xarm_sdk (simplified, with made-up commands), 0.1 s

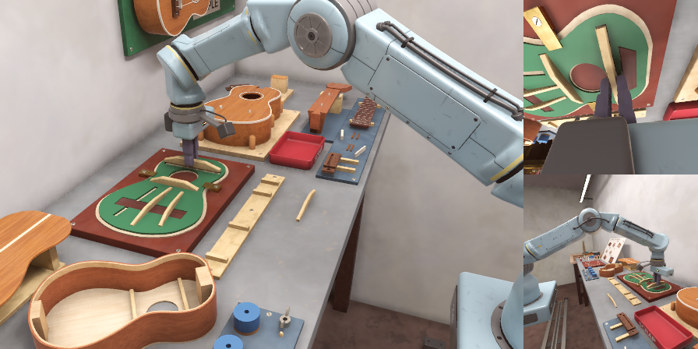R 700 -212 46, 0 -1 -100, 0 -100 1, 8. Base. Camera 282 548 488, 29 -82 -49, -94 -34 2
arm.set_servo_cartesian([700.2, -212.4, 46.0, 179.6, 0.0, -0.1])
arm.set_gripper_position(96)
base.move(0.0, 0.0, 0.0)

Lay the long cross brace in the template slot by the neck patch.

arm.set_servo_cartesian([700.2, -212.7, 41.4, 180.0, 0.3, -0.1])
arm.set_gripper_position(0)
base.move(0.0, 0.2, 0.0)
